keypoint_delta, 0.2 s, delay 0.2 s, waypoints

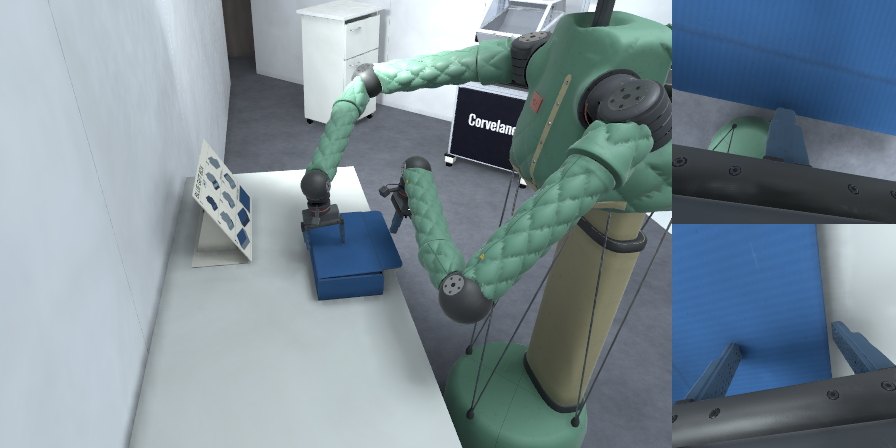R -31 928 1320, 13 99 1, -98 13 -14, 101. L 184 890 1339, -26 96 -4, -15 1 99, 0. Base. Camera 1013, 0 55 84, 100 0 0

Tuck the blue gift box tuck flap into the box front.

R501501500499502501499500501 L492558511500500505501500496 B500500500
